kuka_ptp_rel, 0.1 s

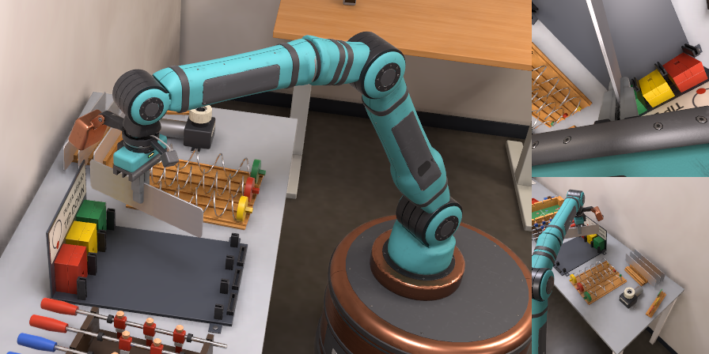R joints -50 26 64 0 90 63, 611 650 977, 0 0 -100, 23 97 0, 3. Base. Camera 51 1907 2013, 20 -79 -58, -95 -30 9

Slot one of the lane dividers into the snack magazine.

PTP_REL {A1 -1.34, A2 1.21, A3 -1.71, A4 0.00, A5 0.50, A6 -2.76}
GRIP(0.0)
